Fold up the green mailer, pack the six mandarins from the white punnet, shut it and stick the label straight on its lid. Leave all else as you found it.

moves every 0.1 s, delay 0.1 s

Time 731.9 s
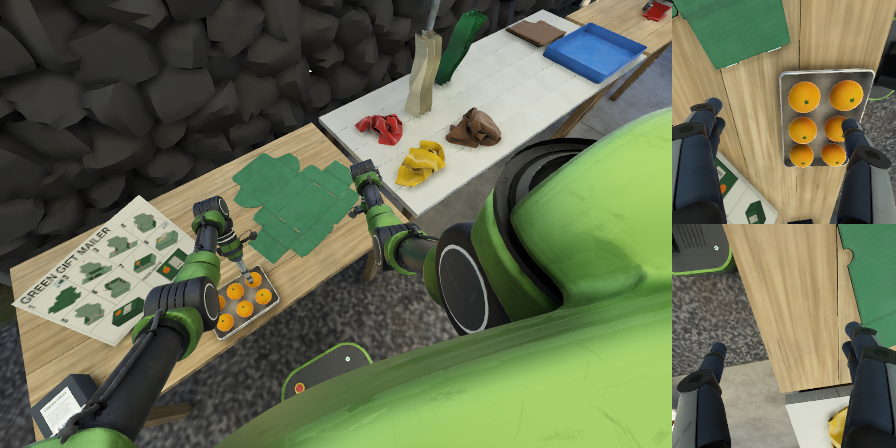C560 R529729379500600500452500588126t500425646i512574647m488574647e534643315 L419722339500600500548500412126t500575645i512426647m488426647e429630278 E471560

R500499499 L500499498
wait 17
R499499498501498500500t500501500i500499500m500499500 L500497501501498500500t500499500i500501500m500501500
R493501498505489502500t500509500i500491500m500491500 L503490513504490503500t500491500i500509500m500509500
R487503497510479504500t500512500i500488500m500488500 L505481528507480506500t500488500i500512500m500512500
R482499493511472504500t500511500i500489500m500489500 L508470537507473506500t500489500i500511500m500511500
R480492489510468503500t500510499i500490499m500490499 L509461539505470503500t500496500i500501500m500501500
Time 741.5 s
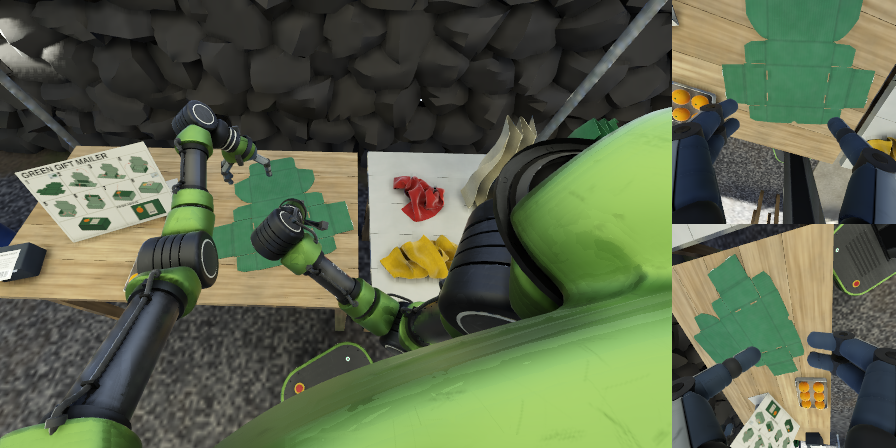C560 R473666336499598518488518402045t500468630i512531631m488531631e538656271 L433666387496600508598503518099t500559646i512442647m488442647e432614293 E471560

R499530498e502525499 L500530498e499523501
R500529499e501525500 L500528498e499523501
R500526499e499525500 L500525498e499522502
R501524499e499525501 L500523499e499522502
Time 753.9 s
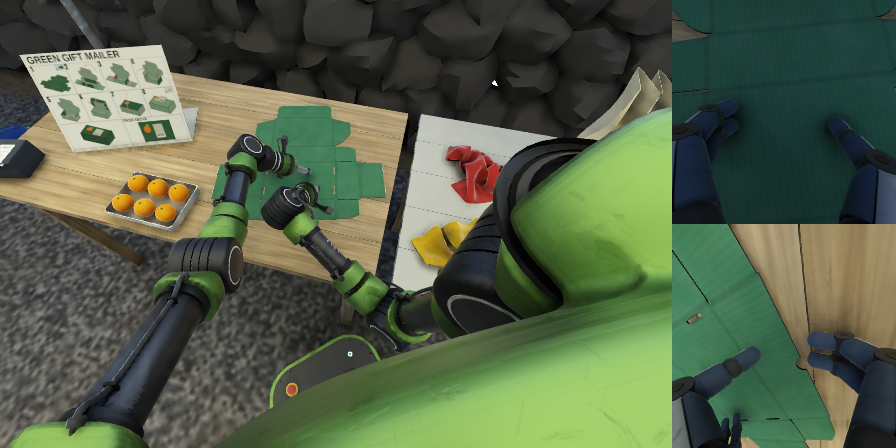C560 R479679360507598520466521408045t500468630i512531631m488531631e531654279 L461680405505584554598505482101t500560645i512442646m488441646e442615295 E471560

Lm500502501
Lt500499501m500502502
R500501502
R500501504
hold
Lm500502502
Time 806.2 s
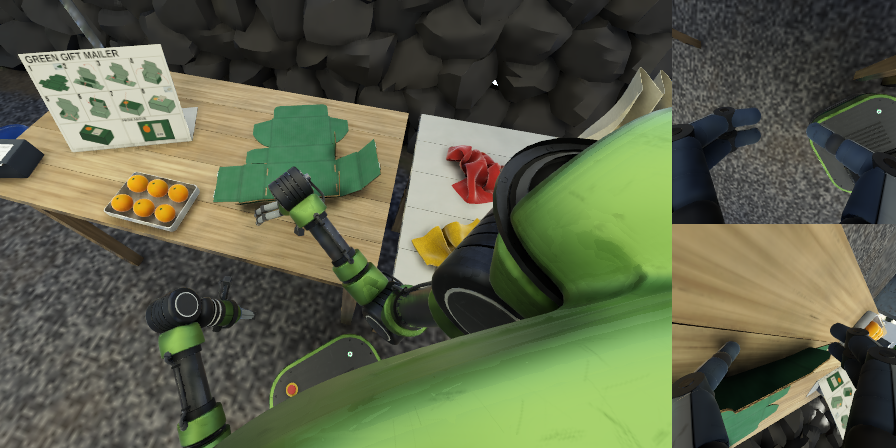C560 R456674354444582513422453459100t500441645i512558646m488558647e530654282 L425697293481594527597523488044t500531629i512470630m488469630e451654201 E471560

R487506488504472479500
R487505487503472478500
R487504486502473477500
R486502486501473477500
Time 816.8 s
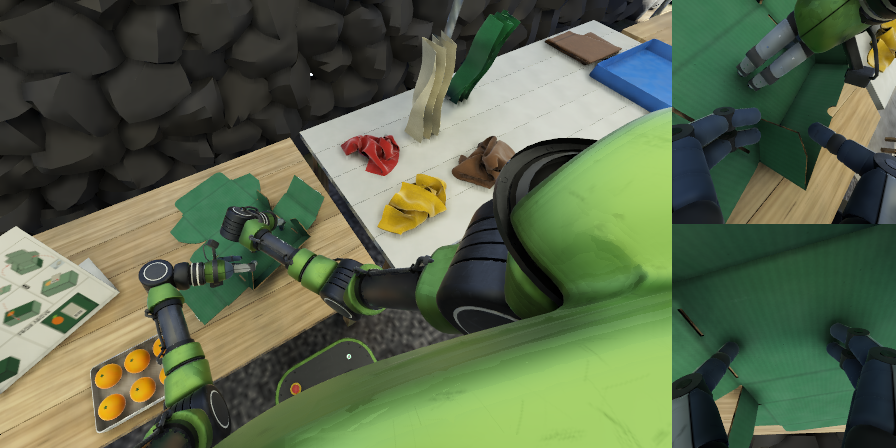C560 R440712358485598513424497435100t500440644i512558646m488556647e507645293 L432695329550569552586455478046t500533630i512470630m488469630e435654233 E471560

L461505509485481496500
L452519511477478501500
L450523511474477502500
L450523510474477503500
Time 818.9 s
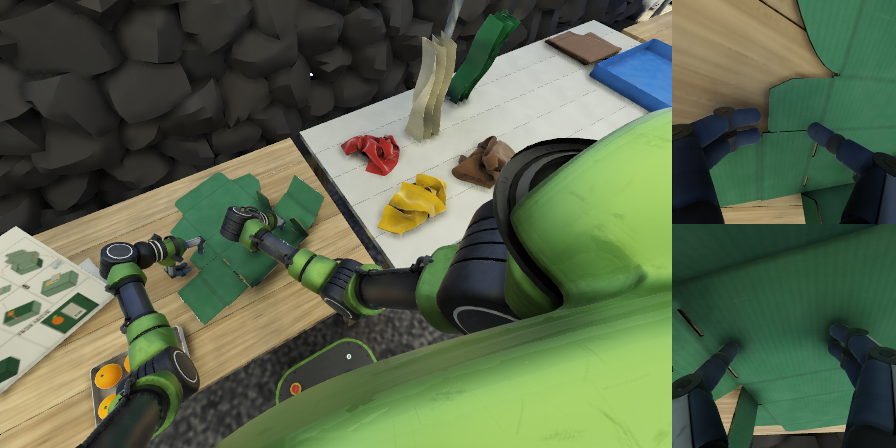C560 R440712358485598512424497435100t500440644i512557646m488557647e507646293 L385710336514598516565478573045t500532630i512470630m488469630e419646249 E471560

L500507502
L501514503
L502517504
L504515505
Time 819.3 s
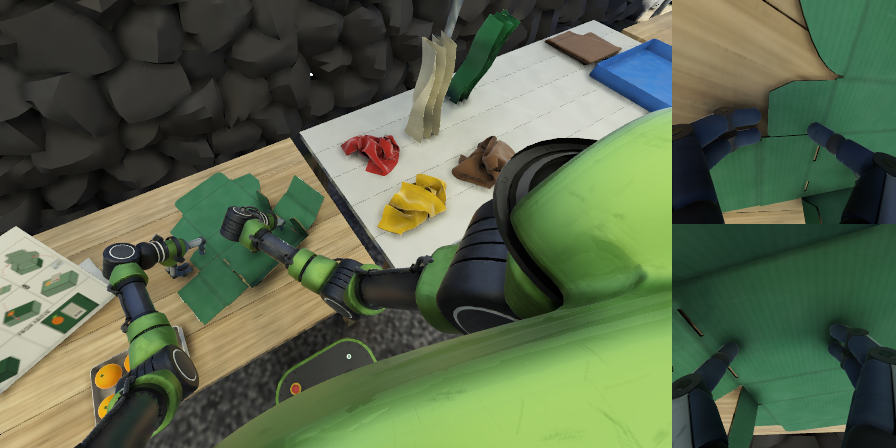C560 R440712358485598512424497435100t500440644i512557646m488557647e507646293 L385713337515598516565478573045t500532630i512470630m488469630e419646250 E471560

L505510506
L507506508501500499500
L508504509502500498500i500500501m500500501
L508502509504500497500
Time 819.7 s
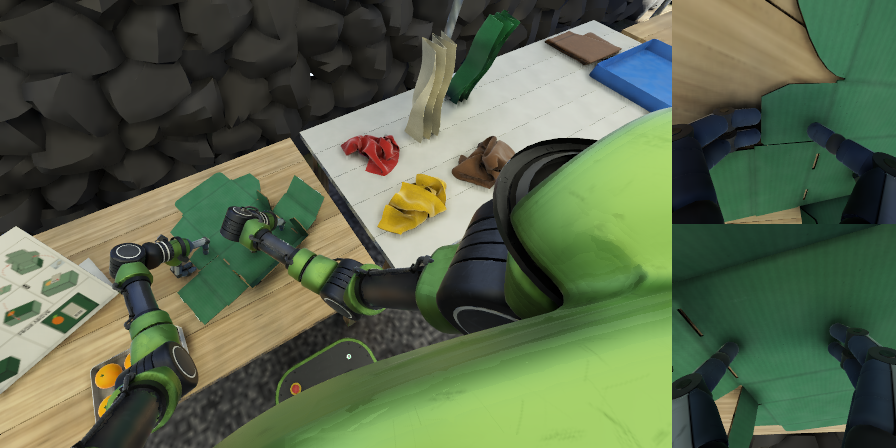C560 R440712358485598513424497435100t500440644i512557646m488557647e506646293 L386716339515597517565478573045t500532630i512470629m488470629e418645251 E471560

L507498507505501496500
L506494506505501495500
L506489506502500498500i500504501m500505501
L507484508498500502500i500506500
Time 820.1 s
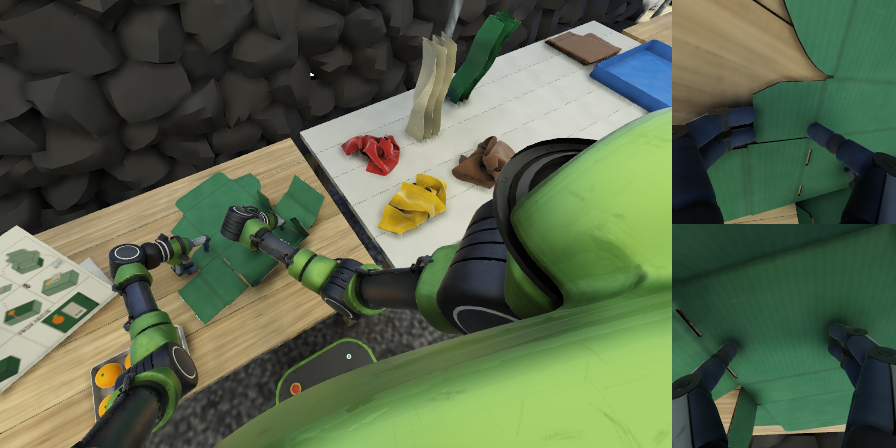C560 R440712358485598512424496435101t500439644i512556646m488557647e507646294 L388713340519596521564472572051t500532630i512464632m488464632e419645251 E471560

L510480510494500505500i500508499m500509499
L513479513493500505500i500510498m500510498
L516479516495500503500i500512497m500512497
L519480519499500500500i500513497m500513497
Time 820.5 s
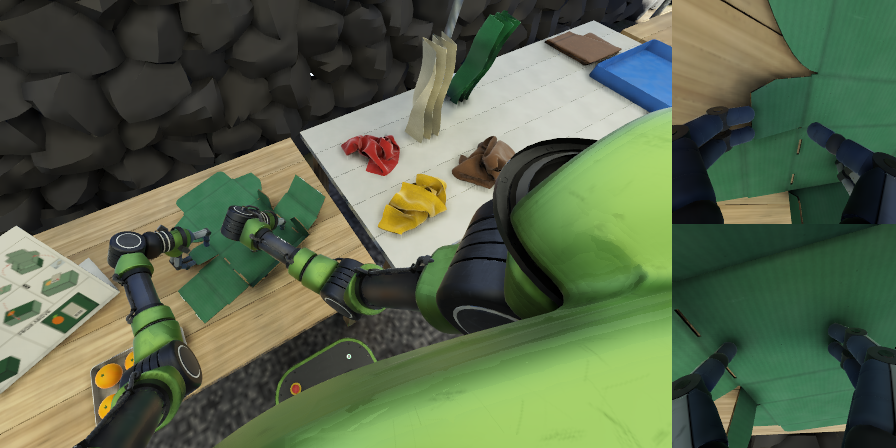C560 R440712358484598512424496435102t500437644i512555646m488557647e507646294 L390706343512598514565481573051t500532630i512464632m488463632e421645253 E471560

L521482521505500495500i500513497m500514497
L523487523509500491500i500513497m500514497
L525499525509500491500
L525510526
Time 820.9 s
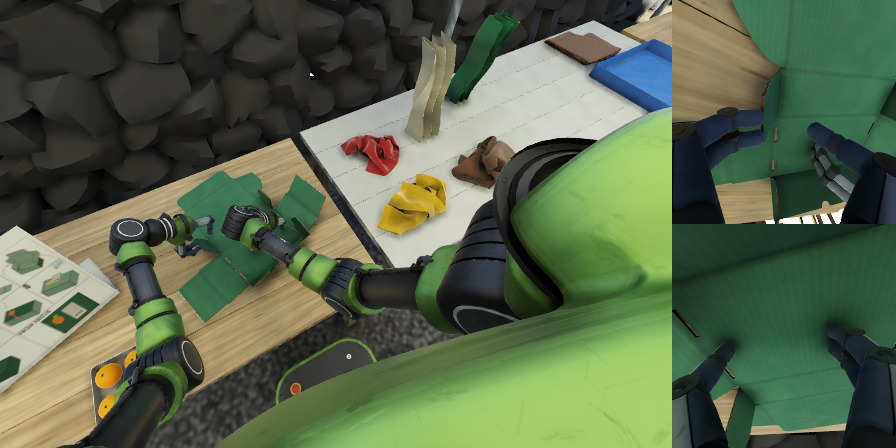C560 R440712358484598512424496435102t500437644i512555647m488557647e507646294 L396698351519596521564472572037t500532630i512478626m488478626e421645255 E471560

L525520526500500499500i500498504m500499504
L523527524495500504500i500493506m500494506
L520526524492500507500i500492503m500494504
L518527520491500509500i500493501m500493503
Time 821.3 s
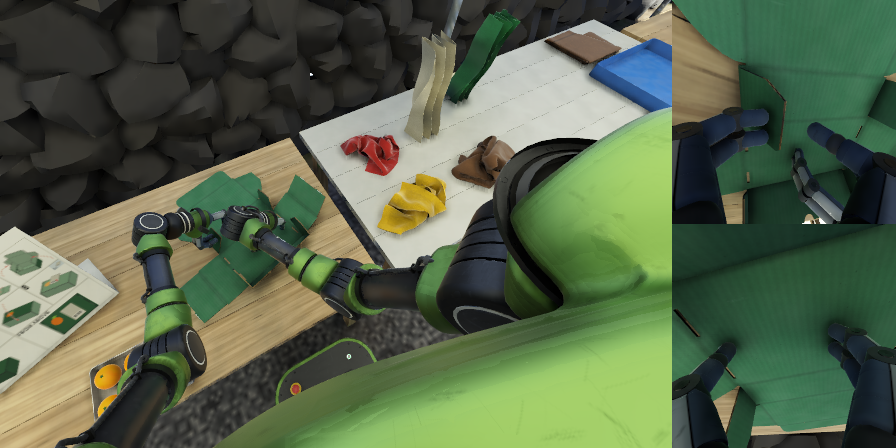C560 R440712358484598512424496435102t500437644i512555646m488557647e507646293 L403705358517597519564475572038t500532630i512476630m488477629e422643258 E471560

L514527515493500508500m500493502
L509525511495500507500i500497500m500494501
L504517506m500495501
L502509503
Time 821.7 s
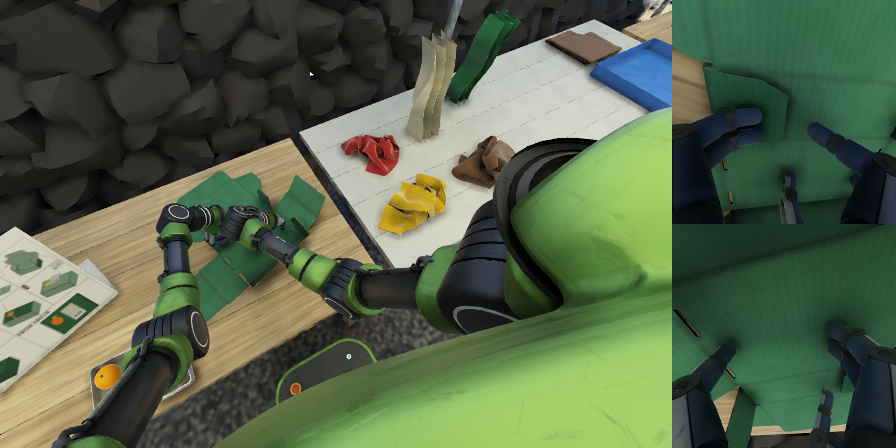C560 R440712358484598512424496435102t500437644i512555646m488557647e506646293 L407714363508599510566487574044t500532630i512470630m488470630e423638267 E471560

L501506501
Li500499501
Lm500497503
L500504500i500499502
L496495500499501500500
L490485498
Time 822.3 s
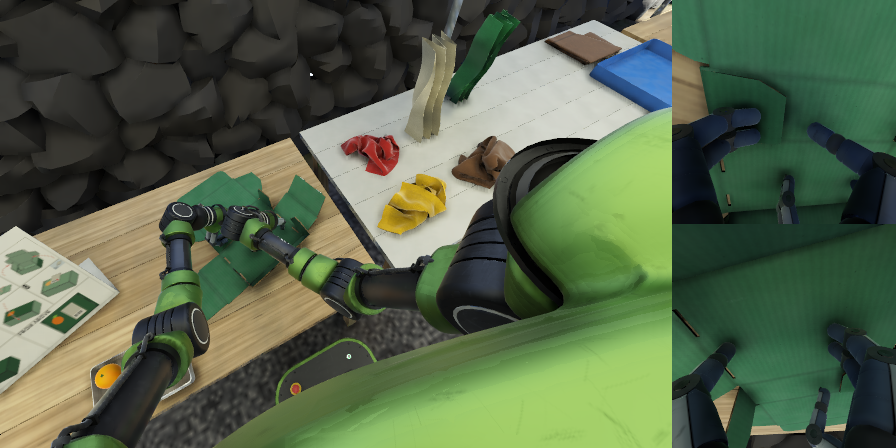C560 R440712358484598512424496435102t500437644i512555647m488557647e506645293 L408714363507599509566489574045t500532630i512470630m488469629e423638269 E471560

L482479494499501500500m500498503
L477480489498500500500
L474487485497500500500i500501499m500501500
L473493483496500500500m500502499
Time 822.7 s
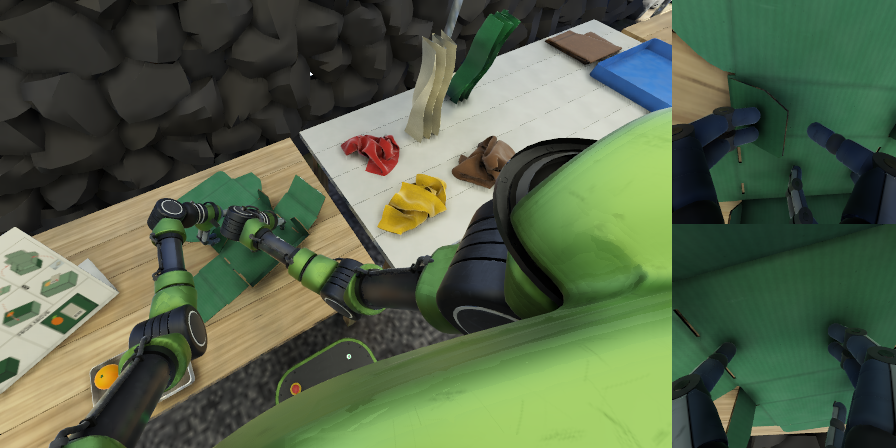C560 R440712358484598512424496435102t500437644i512555646m488557647e507645293 L401707360507600507567490574047t500532630i512469631m488467633e421638266 E471560

L475498482493500499500m500502498
L478501482492500499500m500502498
L486501488494500499500
L493501494
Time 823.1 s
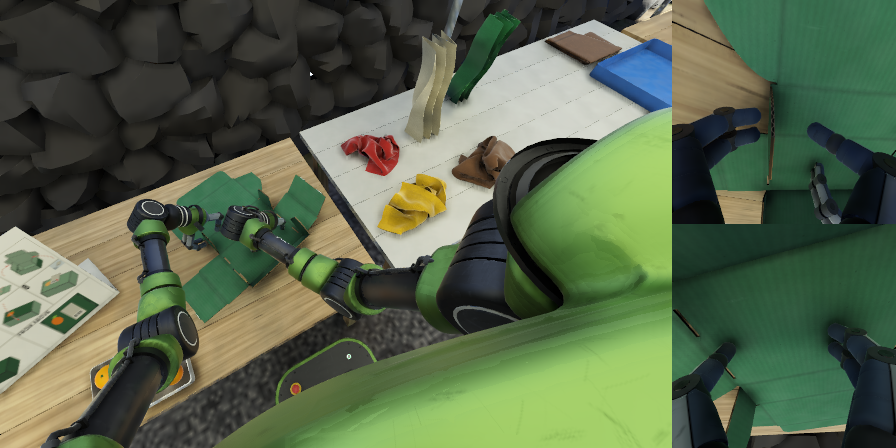C560 R440712358484598512424496435102t500437644i512555646m488557647e507645293 L394706354507600501567494574045t500532630i512470631m488469631e418637266 E471560

hold
L500501500499500500500
hold
hold
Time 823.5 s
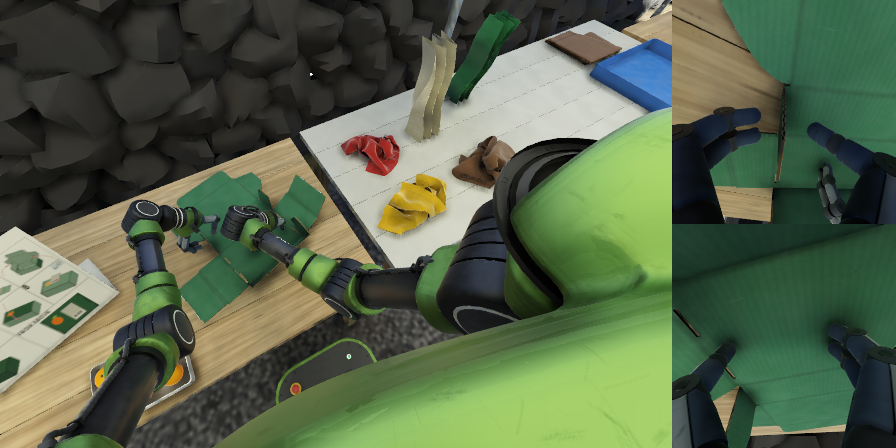C560 R440712358484598512424496435102t500437644i512555646m488557647e507645293 L392706352508600498567496574045t500532630i512470630m488470631e417636267 E471560

Lt500495500i500504500m500504500
Li500505500m500505500
Lt500494500i500505500m500505500
Lt500494499i500505500m500505500
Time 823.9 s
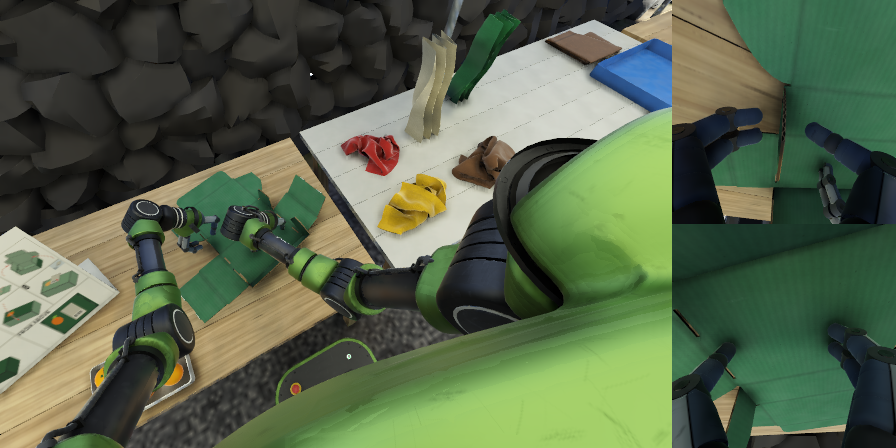C560 R440712358484598512424496435102t500437644i512555646m488557647e507645293 L392707352508600498567496574039t500529630i512472630m488472631e417636267 E471560

Lt500494499i500505500m500505500
Lt500495500i500505500m500505500
Lt500495500i500505500m500505500
Lt500495500i500505500m500505500
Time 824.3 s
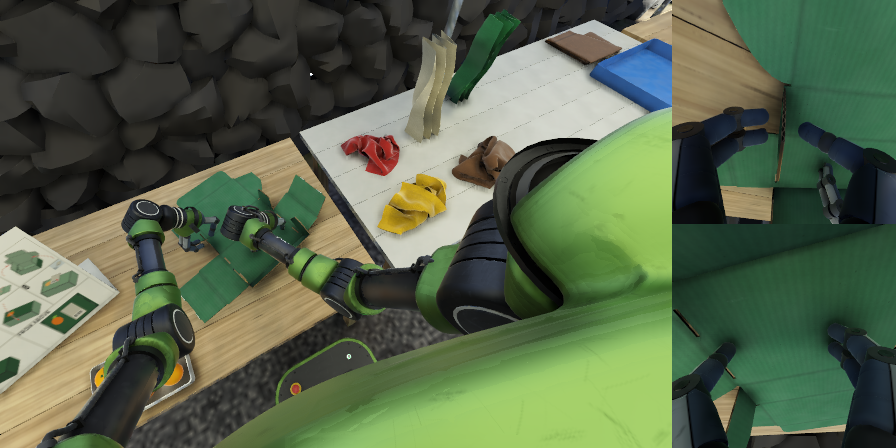C560 R440712358484598512424496435102t500437644i512555646m488557647e507646293 L392706352508600498567496574026t500522629i512479630m488478631e417636267 E471560

Lt500495500i500505500m500505500
Lt500495500i500505500m500505500
Lt500495500i500505500m500505500
Lt500495500i500505500m500505500
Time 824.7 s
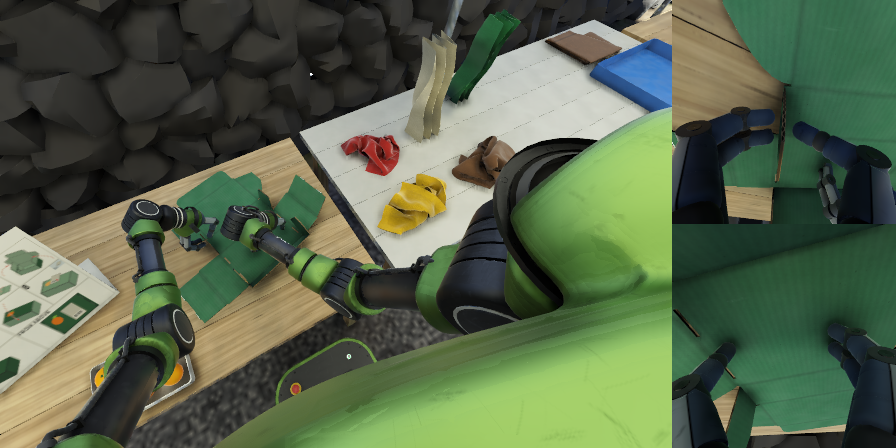C560 R440712358484598512424496435102t500437644i512555646m488557647e507646293 L392706352508600498567496574016t500516629i512483630m488483631e417636267 E471560

Lt500495500i500505500m500505500
Lt500495500i500505500m500505500
Lt500495500i500505500m500505500
Lt500495500i500505500m500505500
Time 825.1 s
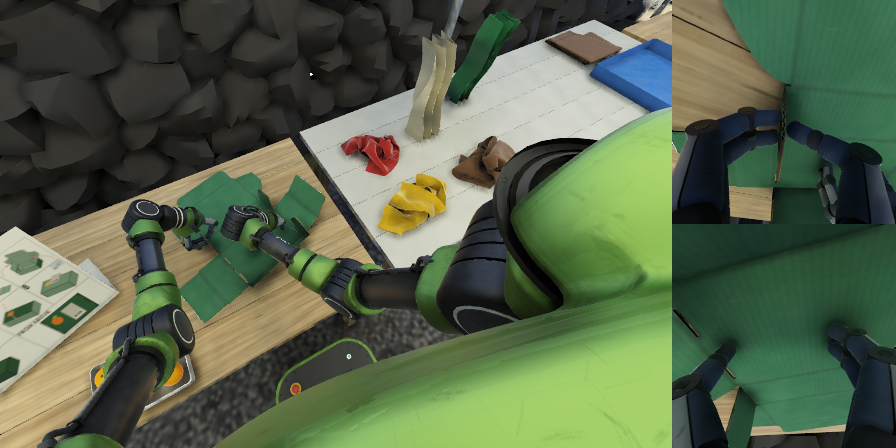C560 R440712358484598512424496435102t500437644i512555646m488557647e507646293 L392707352508600498567496574004t500511629i512489630m488489631e417636267 E471560

Lt500499500i500505500m500502500
Lt500494495i500505497m500505497
Lt500487489i500510493m500510493
Lt500481484i500514490m500515490
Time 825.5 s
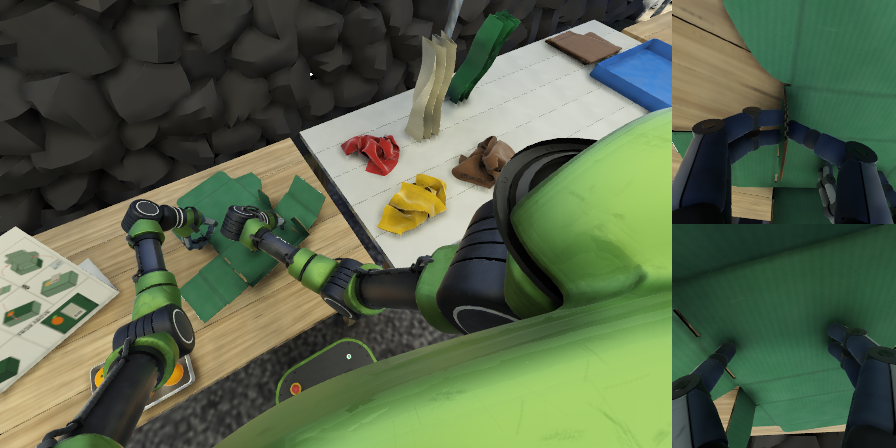C560 R440712358484598512424496435102t500437644i512555646m488557647e507646293 L392707352508600498567496574000t500508629i512492631m488492631e417636267 E471560

Lm500514491
Lt500483486
Lt500483487m500515491
hold
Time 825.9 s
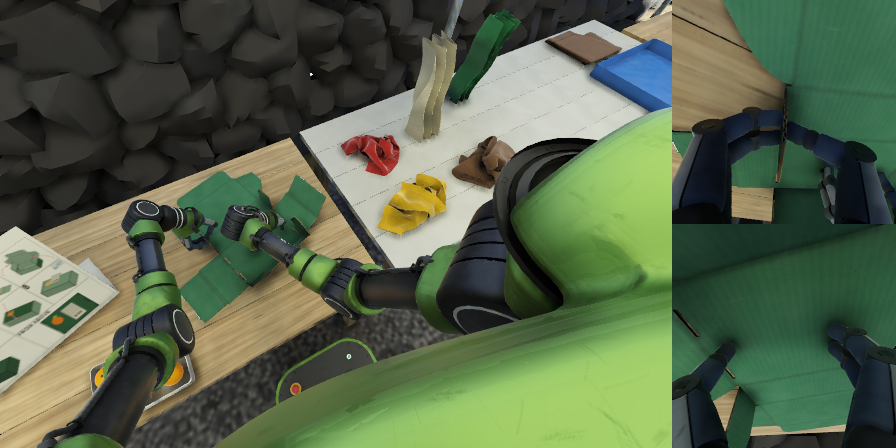C560 R440712358484598512424496435102t500437644i512555646m488557647e507646293 L391707352508600497567497574000t500506628i512492630m488492630e417636267 E471560

hold
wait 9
L508493496502501502500i500515490
L515488490505502505500
L522486483507502508500
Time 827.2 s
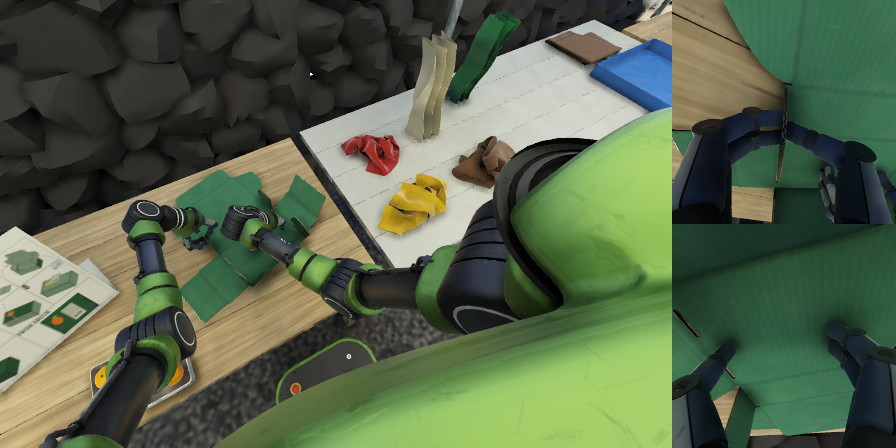C560 R440712358484598512424496435102t500437644i512555646m488557647e507645293 L392706351506600499567497574000t500506628i512492630m488492631e418637266 E471560

L526489480509502510500
R502515498497498503500 L528494478510501511500
L529499477511501513500
L530505477512501515500m500515488
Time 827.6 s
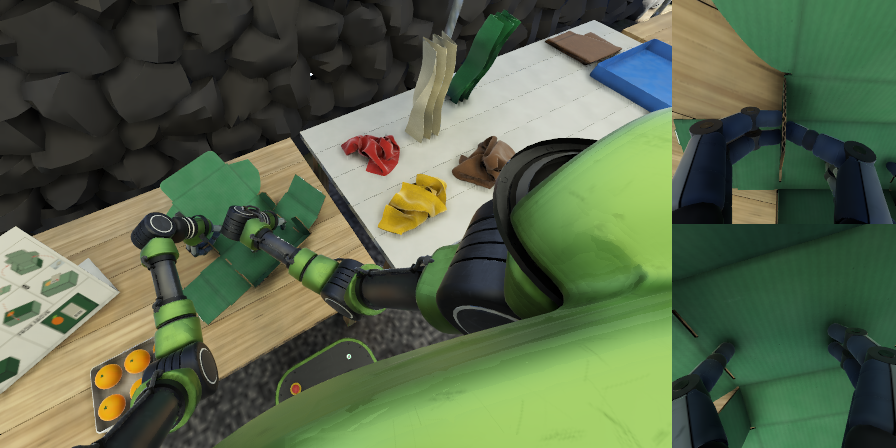C560 R440712358484598511425496434104t500435643i512555646m488557647e507646293 L400702344490599513568498573000t500506628i512491629m488492631e431649247 E471560

L529512478513502515500t500484488
L525518481512502514500
L520522485510502512500
L514522490506501508500
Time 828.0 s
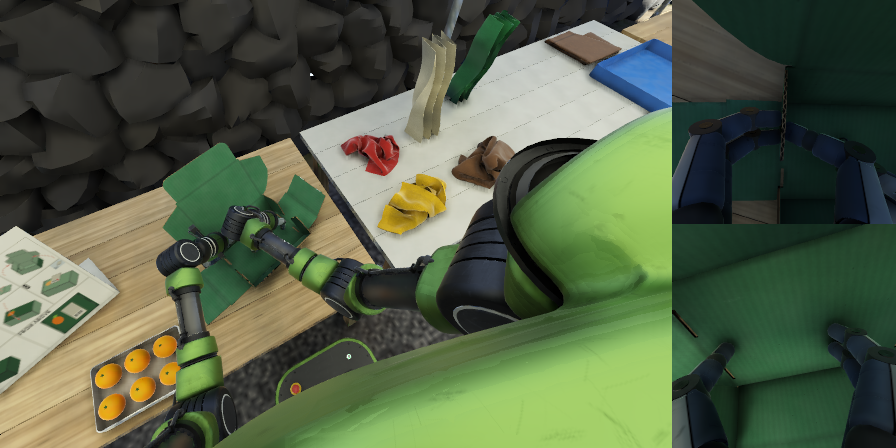C560 R440712358484598512425496434104t500435643i512555646m488557647e506646294 L407704338472592528569499572000t500505627i512491629m488492631e440654230 E471560

L508522495t500486490i500516492m500517487
L503517499t500485488m500516489
L501514501
hold
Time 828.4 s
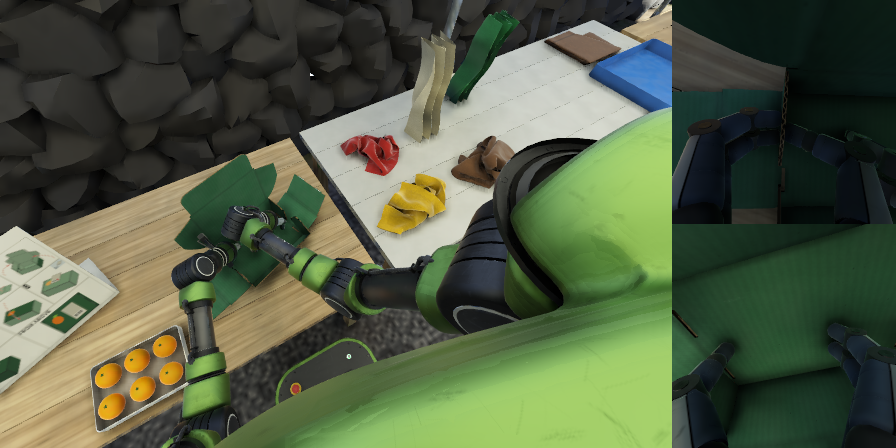C560 R439712359484598512425496434104t500436643i512555646m488557647e506646294 L409707337468590531569500572000t500505626i512490628m488491631e441655226 E471560

hold
hold
R503502499t500511503i500497501m500493500 L500510504504501505500
R504488499496497502500t500522503i500488501m500485500 L501510506508500510500
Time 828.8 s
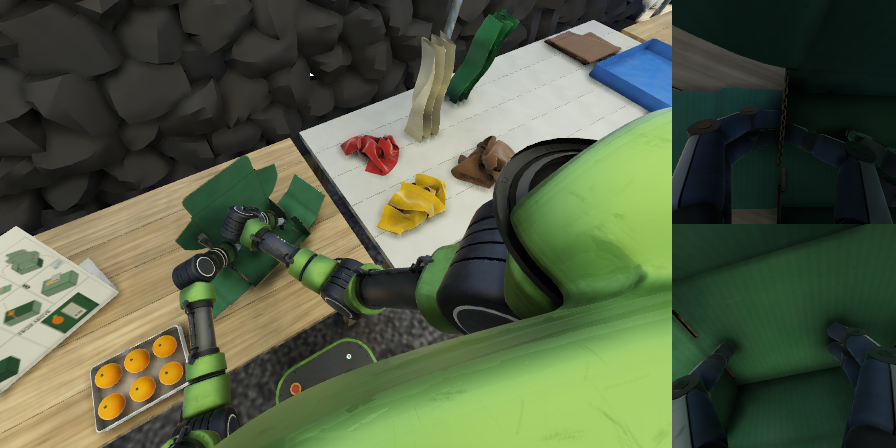C560 R440712358484598512425495434103t500436644i512556647m488556647e506646294 L409707337466589532569500572000t500505625i512490629m488491631e442655225 E471560

R508477495495492504500t500535500i500478500m500476499 L502509505508500509500
R511469489495486506500t500540496i500472498m500472498
R518469481495477507500t500535491i500471495m500471495
R522472474495470508500t500490497i500504495m500505495
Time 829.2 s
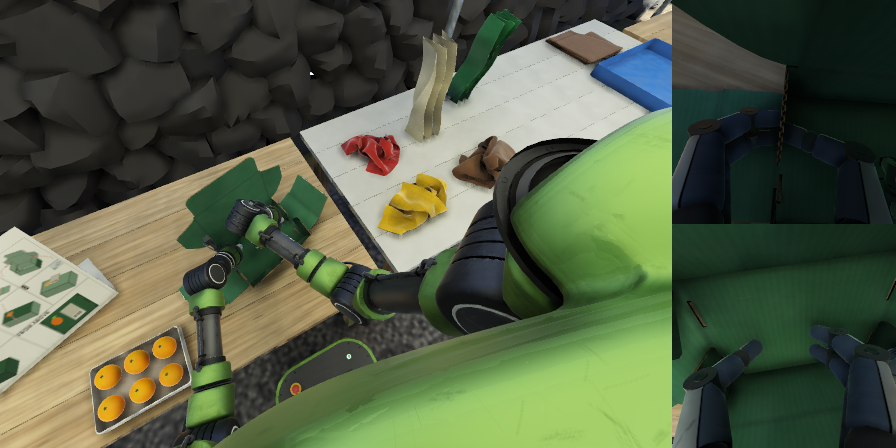C560 R443704354479598505433489426041t500473644i512532646m488531646e512648290 L410708337459583538569501572000t500504625i512490629m488490630e444655220 E471560

R525474469497466508500t500483495i500511494m500511494
R525476466500465506500t500482495i500513494m500514494
R523483462505466502500t500495493i500504493m500504493
R520492461510468497500t500501497i500500498m500500498
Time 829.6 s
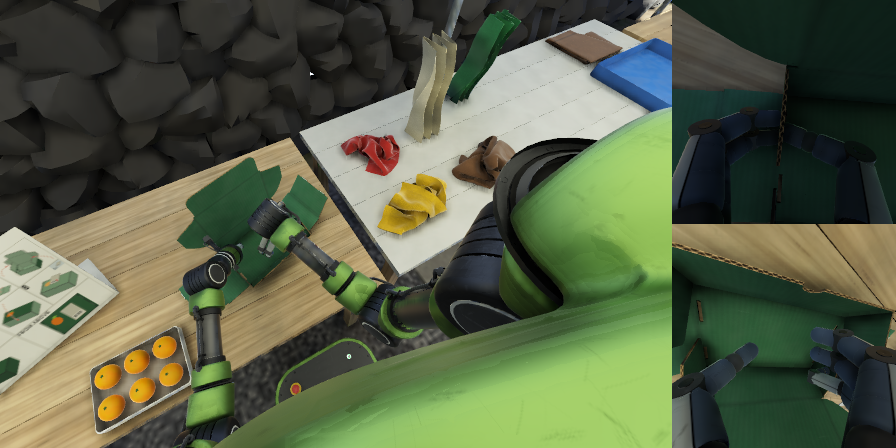C560 R451695343472596492470483406056t500463637i512536639m488536639e527653281 L409708337459583538569501572000t500504625i512490629m488490631e443655221 E471560

R513500471509477496500t500512497i500491498m500491498
R506501485t500501499i500499499m500500499
Rt500507497i500494498m500494498
R500501500t500511495i500491497m500491497
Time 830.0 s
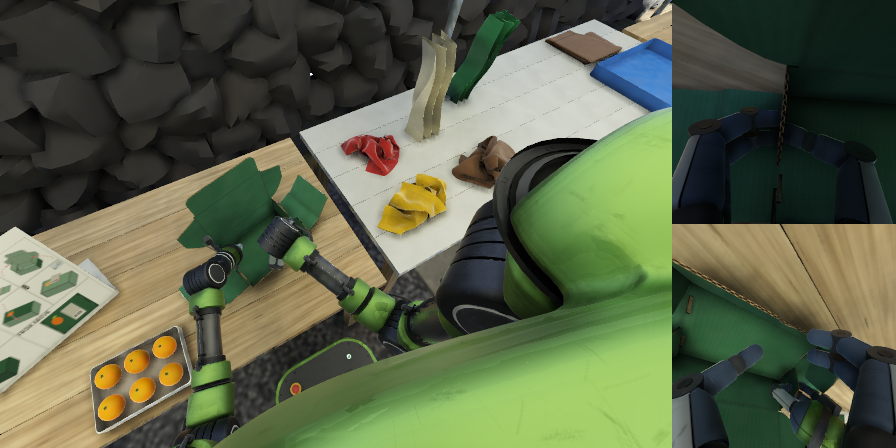C560 R455694334477597494494493400046t500469634i512532636m488532636e537655273 L409708338459583538569501572000t500504625i512490629m488490631e443655221 E471560

Rt500496500i500503500m500503500
R500500500500500500500t500500498i500499497m500499497 L500500500500500500500
Rt500503497i500497497m500497497
Rt500511494i500491495m500491495
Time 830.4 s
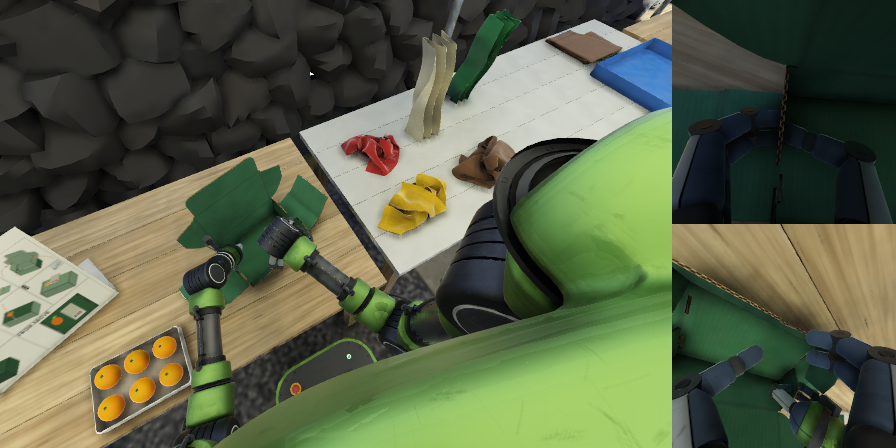C560 R455694334477597494494493400039t500472631i512529633m488529633e537655272 L409707337458583537569502572000t500504625i512491630m488490631e443655221 E471560

Rm500493498
Rt500505498i500496499
R502501497502498499500t500491502i500505500m500505500 L501502498
R506509488507490497500t500484506i500512503m500512503 L501506496
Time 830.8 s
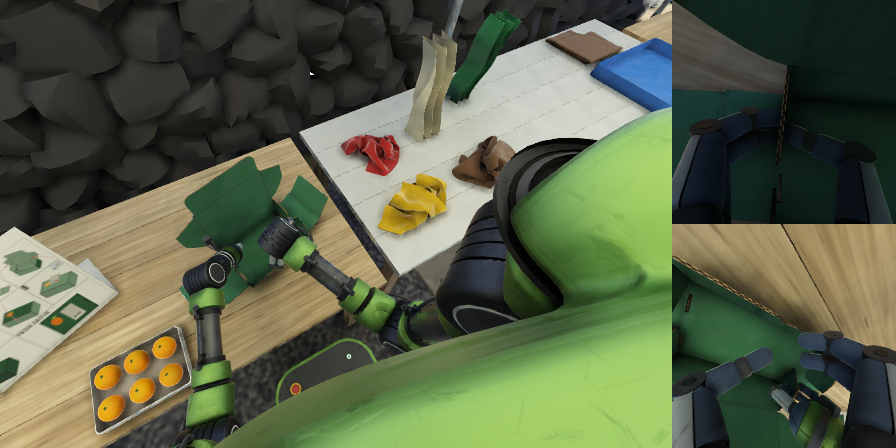C560 R455694334477597495495493400026t500479627i512523631m488523631e538655272 L409707337458583538569502572000t500504625i512491630m488490631e444655220 E471560

R507520481512483495500i500512503 L502508495501501499500
R500537484513483494500 L502508495
R491545493510488494500 L502508496500500498500
R489535500506494496500
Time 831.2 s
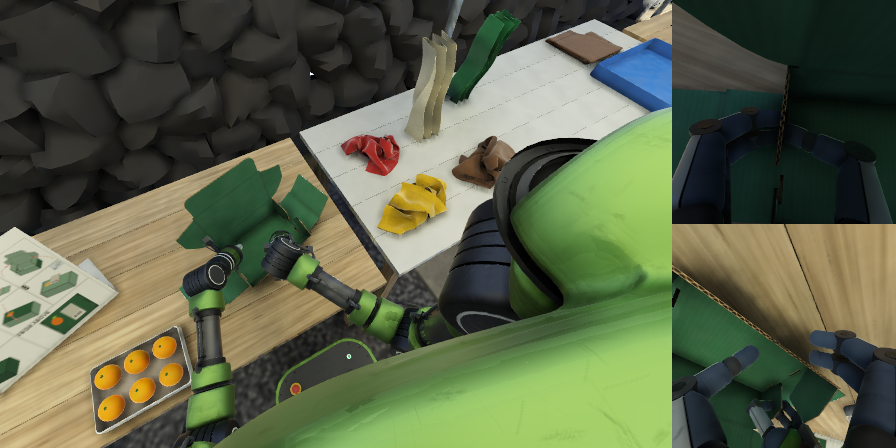C560 R455705330484599505513507401051t500465633i512534634m488534634e542655269 L409708337459582539569501572000t500504625i512491630m488491631e443655220 E471560

Rt500499500 L501508497
hold
hold
R500499500500499501500
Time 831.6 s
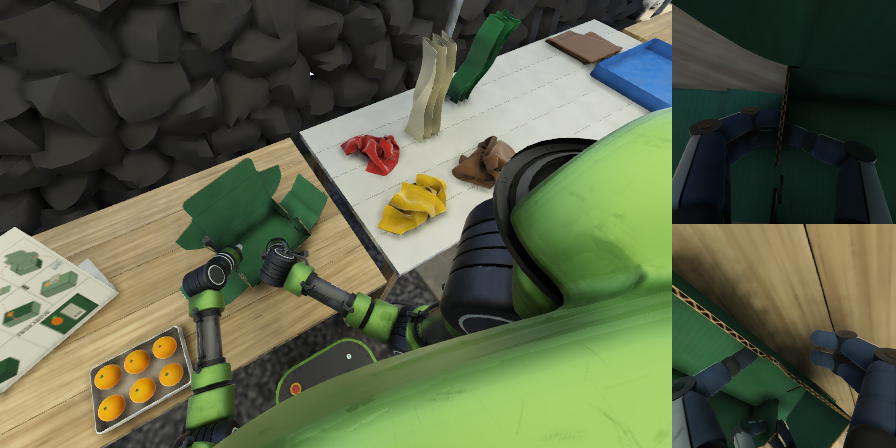C560 R454709330486599507515509402053t500464633i512534634m488534634e541655270 L409708337459583539569500572000t500504625i512491630m488491631e444655220 E471560

R493496504499495500500
R486493509499492500500
R482489513499492501500
R483488514500495502500
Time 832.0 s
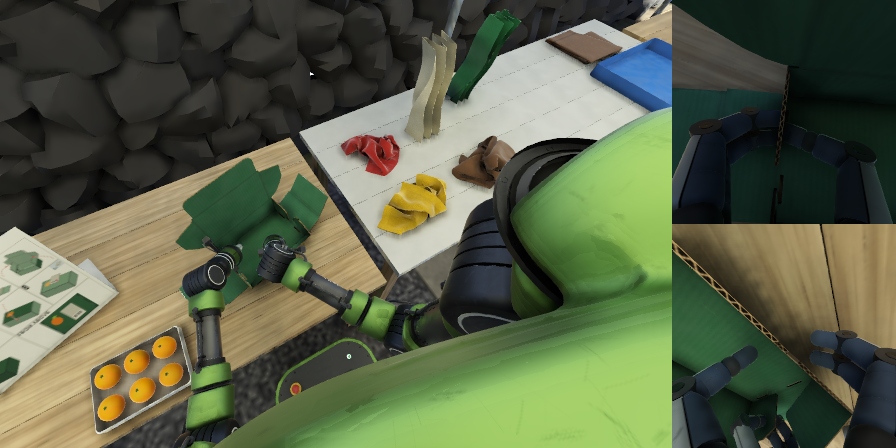C560 R450707332485599504523508403053t500464633i512534634m488534634e538655271 L409708337459583539569500572000t500504625i512491629m488491631e443655220 E471560

R484488514501498503500
R485490513502499503500
R490494509501500502500
hold
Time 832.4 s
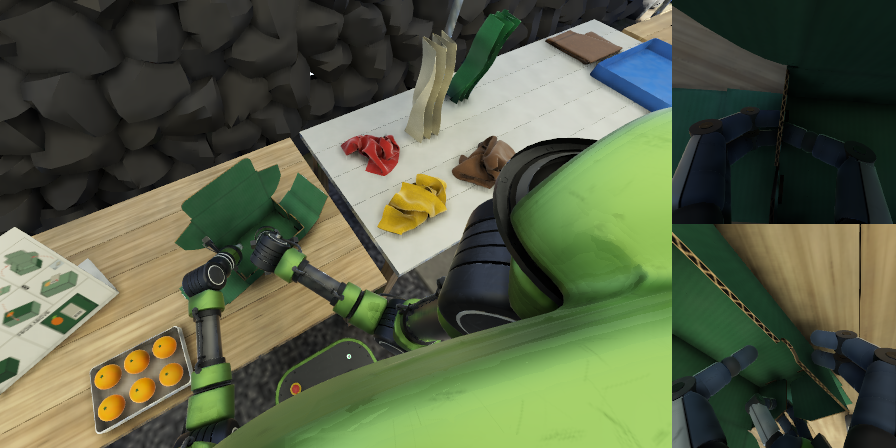C560 R445703337482598505525510404053t500464633i512534634m488536634e534655274 L409708337459583539569500572000t500504625i512491629m488491630e444655220 E471560

hold
hold
R500499500 L503507499503502503500t500486491m500516490
L504507500507504508500
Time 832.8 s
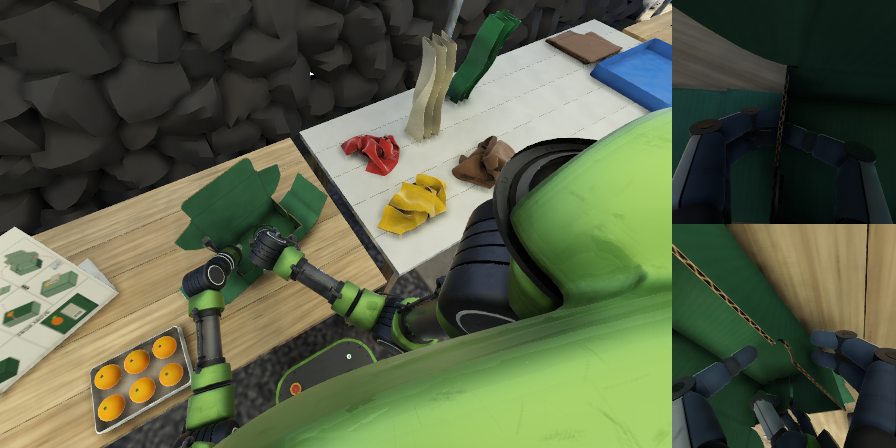C560 R444703337482598505524510403054t500464633i512534634m488536634e534655274 L409708337458582540569500572000t500504625i512491630m488491630e444655219 E471560

R500499500500499500500m500498499 L504507500510504511500
L503507500511503511500
Rm500497499 L503507499511501511500
R500500501 L502508499511501512500
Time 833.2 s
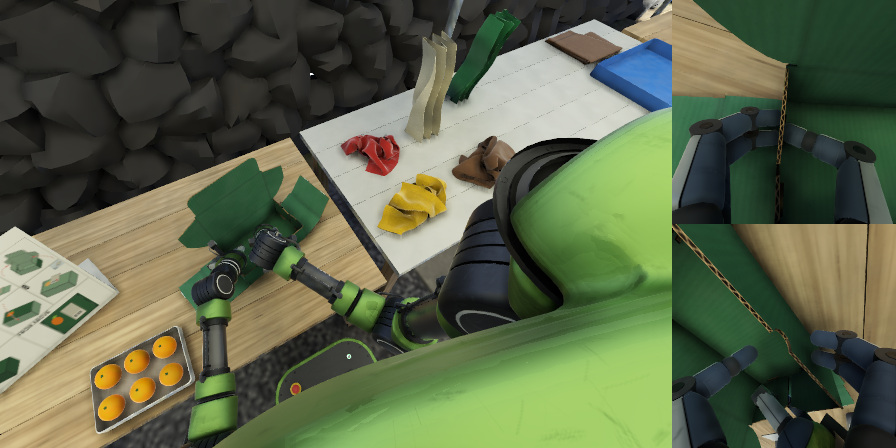C560 R444703337482598505525510404053t500464633i512534634m488535634e534655274 L410707338450571549572501570000t500504625i512490631m488490630e445655216 E471560

L502508499511501512500
L502509499511501512500
R500500500m500497500 L502508499508500508500
hold
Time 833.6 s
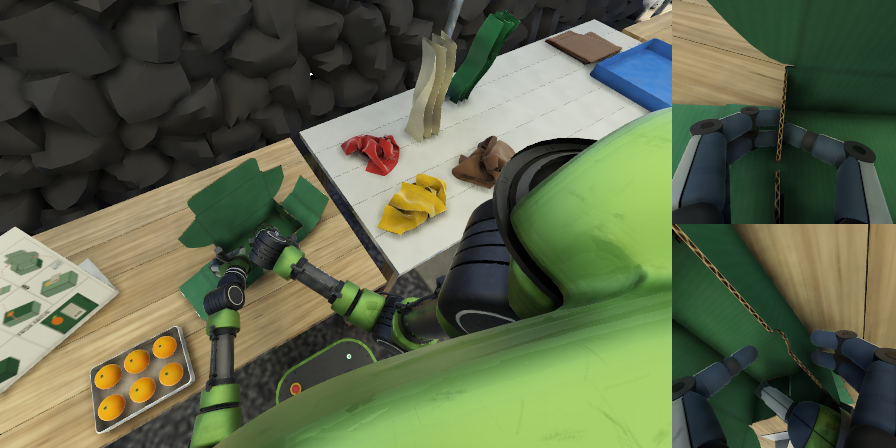C560 R444703338481598505525510404053t500464633i512534634m488534634e533655275 L409707338441556558571502570000t500504625i512491631m488490629e445655212 E471560

hold
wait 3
R499500501m500499500
hold
hold
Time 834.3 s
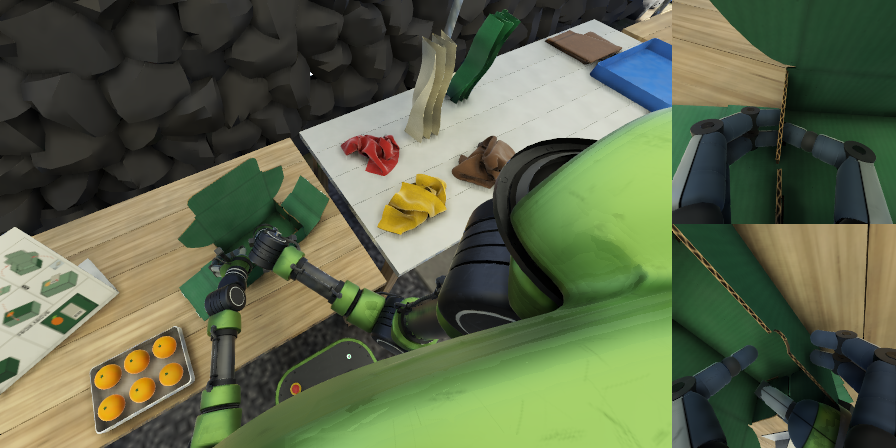C560 R444703338481598505525510404053t500464633i512534634m488534634e533655275 L409707338441557557571502571000t500504625i512491631m488490629e445655212 E471560

hold
R504484496500502501500 Lt500487492i500515490m500515493
R508469494500504501500 Lt500491495i500512492m500513495
R514464505498506501500 Lt500494498i500509495m500510497
R518470520495507502500m500501500 Lt500496500i500507496m500507498
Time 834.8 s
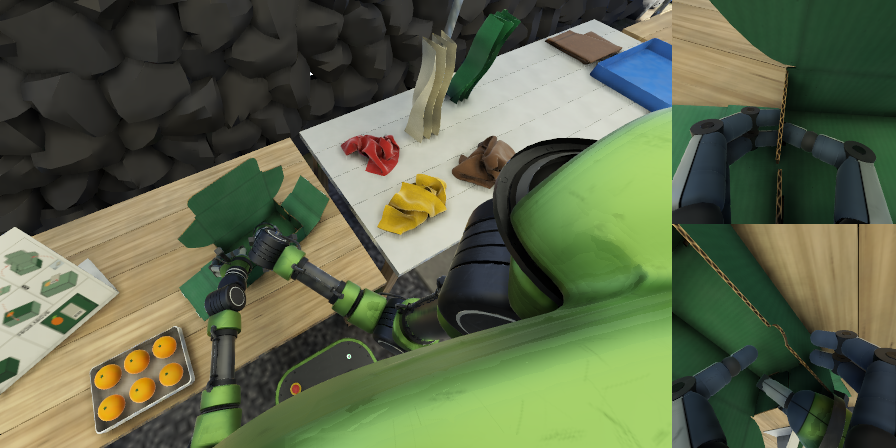C560 R446696336481598506522510403052t500464633i512534634m488533634e535655274 L409707338441557557571502571000t500504625i512491631m488490629e445655211 E471560

R523480537492509504500 Lt500498500i500506496m500506498
R528487547490511506500 Lt500498501i500505497m500505499
R532492552489512508500 L501508499503501503500t500499501
R534493553488513509500 L501507499t500499501i500504497m500504500
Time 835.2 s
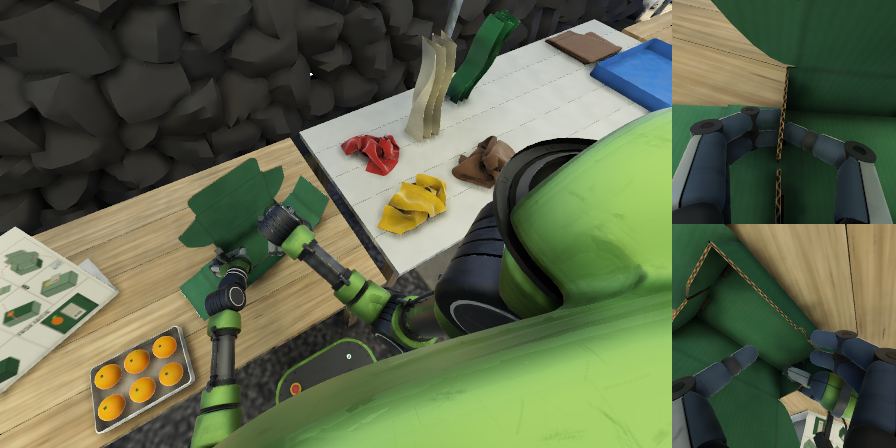C560 R454689349475597498510501401053t500464633i512534634m488534634e533654278 L409707338441557558571502570000t500506627i512490632m488491629e445655211 E471560

R534493553489512509500 L501506500
R535493552490511510500 L501505500503500504500t500499501i500503498m500503500
R535493552491511510500 L501504500504500504500
R535493551491511510500 L501504500t500499500
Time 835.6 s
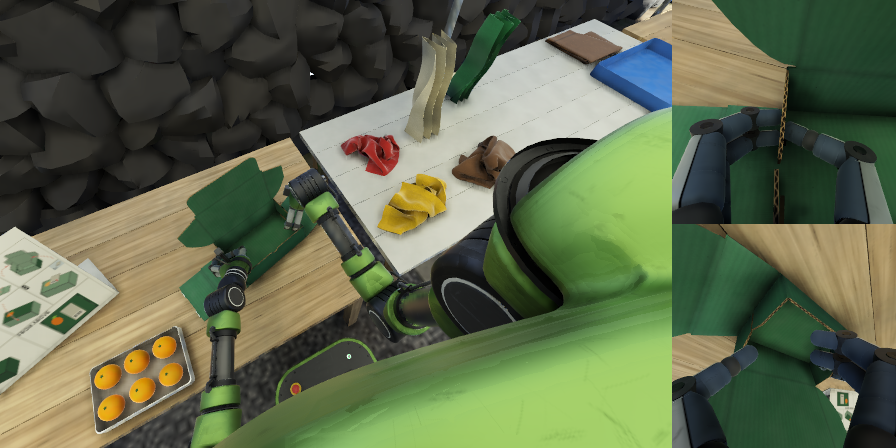C560 R465687366464593490498489401053t500464633i512534634m488534634e531654284 L409707338441556558571502570000t500506628i512490631m488491630e445655211 E471560

R534494551490511510500 L501503500504500504500
R533496551490510510500 L501503500m500502500
R532502552490510509500 L501502500503501504500
R530509552490510509500
